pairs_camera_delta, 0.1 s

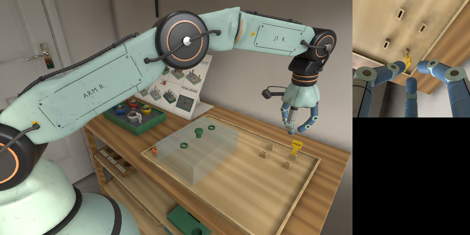R 365 31 635, 12 85 52, 69 -45 57, 22, tips 0 -19 147, 16 9 146, -16 10 147. Base. Camera 474, -3 -87 -49

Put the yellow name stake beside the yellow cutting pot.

position x=+19 y=+13 z=+0 rotation rx=+0.1 ry=+0.2 rz=-0.6 grip=-1 thumb thumb_x=+0 thumb_y=+0 thumb_z=+0 index index_x=+0 index_y=+0 index_z=+0 middle middle_x=+0 middle_y=+0 middle_z=+0 | base forward=+0 left=+0 turn_left=+0.0
